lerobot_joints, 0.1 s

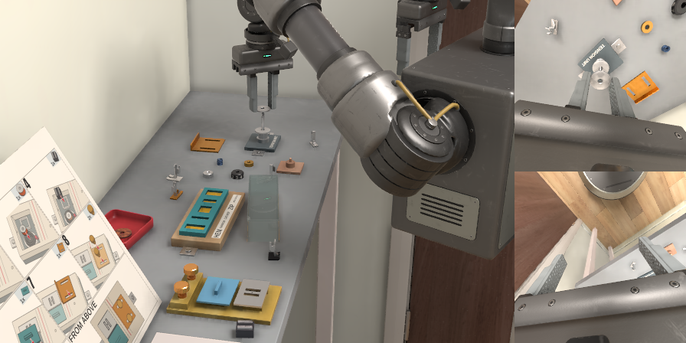R joints 164 26 -114 142 -40 49 -146, 273 -160 1051, 0 0 -100, 0 100 0, 110. L joints 125 -8 -118 77 -65 41 146, 535 -18 949, 0 0 -100, 50 87 0, 29. Torso joints 585. Base. Camera -437 1256 1562, 55 -71 -43, -79 -61 -1
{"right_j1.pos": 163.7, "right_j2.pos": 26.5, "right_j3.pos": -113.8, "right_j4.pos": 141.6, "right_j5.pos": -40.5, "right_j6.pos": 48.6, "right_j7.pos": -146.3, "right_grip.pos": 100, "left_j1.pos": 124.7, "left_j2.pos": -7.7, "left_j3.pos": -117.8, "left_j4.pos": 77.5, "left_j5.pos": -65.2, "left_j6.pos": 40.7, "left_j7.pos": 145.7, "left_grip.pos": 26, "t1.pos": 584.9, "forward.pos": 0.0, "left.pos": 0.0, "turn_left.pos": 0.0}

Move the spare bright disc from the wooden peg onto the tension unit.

{"right_j1.pos": 163.7, "right_j2.pos": 26.5, "right_j3.pos": -113.8, "right_j4.pos": 141.6, "right_j5.pos": -40.5, "right_j6.pos": 48.6, "right_j7.pos": -146.4, "right_grip.pos": 100, "left_j1.pos": 123.4, "left_j2.pos": -7.6, "left_j3.pos": -117.7, "left_j4.pos": 78.1, "left_j5.pos": -64.8, "left_j6.pos": 39.0, "left_j7.pos": 146.3, "left_grip.pos": 0, "t1.pos": 584.9, "forward.pos": 0.1, "left.pos": 0.0, "turn_left.pos": 0.0}
